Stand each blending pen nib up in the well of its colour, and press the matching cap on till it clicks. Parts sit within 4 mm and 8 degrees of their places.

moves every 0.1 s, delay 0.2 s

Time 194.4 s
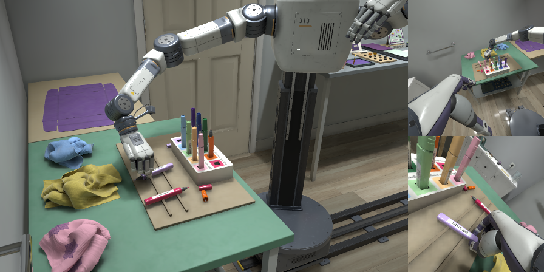C526 R451654495499600499564500423004t515533624i516559626m507544572r491540563l479539557e465576581 L612549518486594532584494553096t515512623i521394624m504394625r487393622l472396602e711506556

R507475515487492503500m500500497r500500497l500500498
R508475518485490503500
R509476519484489504500m500500497r499501498l500501498
R509478519483490504500
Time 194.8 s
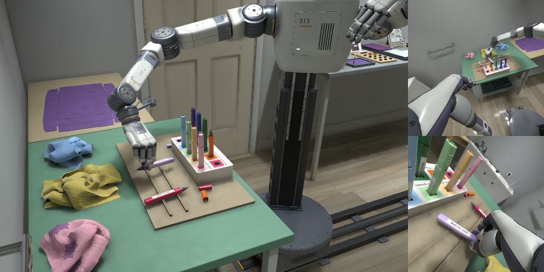C526 R453644499496599485570492429004t515533625i516559626m507544568r491540560l479539554e460569594 L612548518486594532584494553096t515512623i521394624m504394625r487393622l472396602e711506556

R508478519483490503500
R508479519484490503500m500501498r500501499l500501499
R508480519483489504500
R508483519483489504500
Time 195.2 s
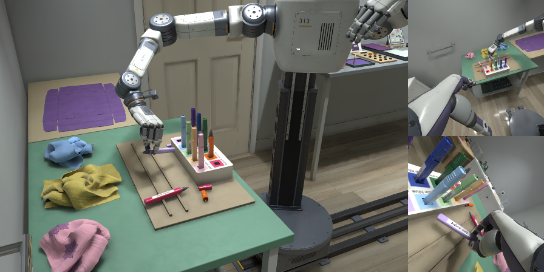C526 R457635506495592462580481443004t515533625i516559626m507544566r490541558l479540553e458559607 L612548518486594532584494553096t515512623i521394624m504394625r487393622l472396602e711506556

R508485518483489503500
R508487518483489503500
R507489518483489504500
R507490518483489504500
